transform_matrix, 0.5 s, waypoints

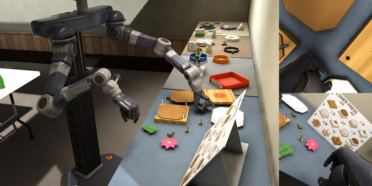R 499 -248 1003, 0 0 -100, 97 24 0, 17, tips 14 24 124, 15 69 125, 7 43 74, -10 40 66, -21 39 60. L 698 249 878, 82 21 -54, 52 13 84, 6, tips 15 -32 124, 16 -63 126, 6 -43 75, -10 -40 66, -21 -39 59. Base. Camera 1158 -1104 1658, -52 74 -44, 83 56 -5
right matrix: -0.237 0.972 0.000 0.499 0.972 0.237 0.002 -0.248 0.002 0.000 -1.000 1.003; gripper: 0.017; thumb: 0.014 0.024 0.124; index: 0.015 0.069 0.125; middle: 0.007 0.043 0.074; ring: -0.010 0.040 0.066; little: -0.021 0.039 0.060
left matrix: -0.253 0.518 0.817 0.698 0.968 0.134 0.214 0.249 0.001 0.845 -0.535 0.878; gripper: 0.006; thumb: 0.015 -0.032 0.124; index: 0.016 -0.063 0.126; middle: 0.006 -0.043 0.075; ring: -0.010 -0.040 0.066; little: -0.021 -0.039 0.059
base: 0.000 0.000 0.000

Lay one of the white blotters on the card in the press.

right matrix: -0.242 0.970 -0.005 0.499 0.970 0.241 -0.003 -0.248 -0.001 -0.006 -1.000 1.003; thumb: 0.015 0.024 0.124; ring: -0.010 0.041 0.065
left matrix: -0.253 0.518 0.817 0.716 0.968 0.135 0.213 0.254 0.000 0.845 -0.536 0.874; index: 0.015 -0.063 0.126; little: -0.020 -0.039 0.059
